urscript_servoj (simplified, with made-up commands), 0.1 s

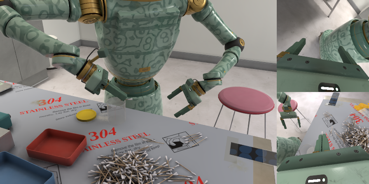R joints 141 78 -141 124 134 -31 125, 505 -226 765, 29 72 -63, 95 -30 9, 1. L joints 41 48 -66 114 103 -64 141, 324 79 560, -31 -70 -65, -95 21 23, 110. Torso joints 111. Camera 1153 -435 1134, -82 33 -46, 38 93 0
right: servoj([2.4585, 1.3591, -2.4578, 2.1611, 2.3366, -0.5387, 2.1867])
right: rq_move(254)
left: servoj([0.7195, 0.8464, -1.1437, 1.9944, 1.8017, -1.1141, 2.4625])
left: rq_move(0)
set_torso([0.111])

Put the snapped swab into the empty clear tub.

right: servoj([2.4442, 1.3730, -2.3894, 2.1828, 2.2611, -0.7487, 2.3042])
right: rq_move(255)
left: servoj([0.7200, 0.8472, -1.1437, 1.9972, 1.8005, -1.1141, 2.4649])
